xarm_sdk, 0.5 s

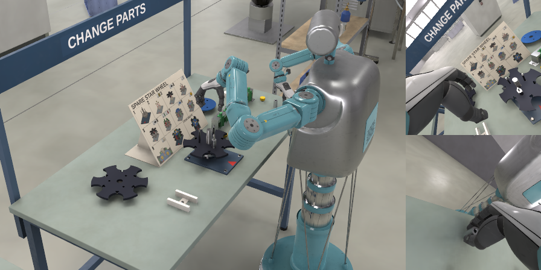R 317 -359 34, 0 0 -100, -86 51 0, 12, tips 15 31 124, 21 58 126, 4 58 126. L 400 303 346, 1 0 -100, -100 0 -1, 60, tips 15 -9 124, 21 -85 125, 4 -84 125. Base. Camera -443 1870 1348, 41 -73 -54, -87 -49 1
right.set_servo_cartesian([316.9, -358.6, 34.0, -179.9, 0.0, -120.9])
right.set_gripper_position(104)
right.move_thumb(15.3, 31.3, 124.3)
right.move_index(21.1, 57.9, 125.8)
right.move_middle(4.3, 58.2, 125.6)
left.set_servo_cartesian([399.9, 303.1, 345.8, -179.7, 0.1, -89.8])
left.set_gripper_position(535)
left.move_thumb(14.8, -9.1, 124.4)
left.move_index(21.0, -84.5, 125.4)
left.move_middle(4.3, -84.4, 125.2)
base.move(0.0, 0.0, 0.0)

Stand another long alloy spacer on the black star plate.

right.set_servo_cartesian([340.7, -310.8, 106.9, -179.9, 0.1, -146.0])
right.set_gripper_position(0)
right.move_thumb(16.0, 40.0, 121.8)
right.move_index(20.5, 51.4, 123.8)
right.move_middle(4.6, 55.7, 124.1)
left.set_servo_cartesian([399.9, 303.0, 345.7, -179.7, 0.1, -89.8])
left.set_gripper_position(538)
left.move_thumb(14.8, -9.2, 124.4)
left.move_index(21.0, -84.6, 125.4)
left.move_middle(4.4, -85.0, 125.2)
base.move(0.0, -0.1, 0.0)
